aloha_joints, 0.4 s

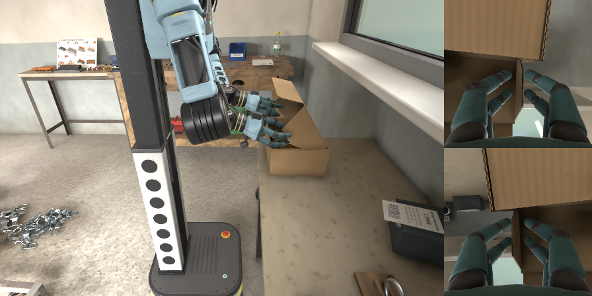R joints 14 33 -93 108 -59 -91 22, 352 -100 944, 95 -11 -29, 14 99 10, 20, tips 18 -18 131, 19 18 131, -19 18 132, -19 -18 131. L joints 0 44 -75 113 -67 -71 20, 366 140 947, 96 0 -29, -3 100 -9, 20, tips 19 18 131, 19 -18 131, -19 -18 131, -19 18 131. Torso joints 868. Base. Camera 186 -855 1327, -4 87 -49, 100 3 -4
[-0.005, 0.767, -1.301, 1.974, -1.175, -1.234, 0.357, 0.18, 0.019, 0.018, 0.131, 0.019, -0.018, 0.131, -0.019, -0.018, 0.131, -0.019, 0.018, 0.131, 0.252, 0.576, -1.624, 1.877, -1.028, -1.581, 0.389, 0.18, 0.018, -0.018, 0.131, 0.019, 0.018, 0.131, -0.019, 0.018, 0.132, -0.019, -0.018, 0.131, 0.868, 0.000, 0.000, 0.000]

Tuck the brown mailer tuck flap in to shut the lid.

[-0.090, 0.958, -1.356, 2.052, -1.336, -1.269, 0.448, 0.21, 0.019, 0.021, 0.131, 0.019, -0.021, 0.131, -0.019, -0.021, 0.131, -0.019, 0.021, 0.131, 0.189, 0.719, -1.722, 1.976, -1.177, -1.633, 0.388, 0.19, 0.018, -0.019, 0.131, 0.019, 0.020, 0.131, -0.019, 0.019, 0.132, -0.019, -0.019, 0.131, 0.868, 0.000, 0.000, 0.000]
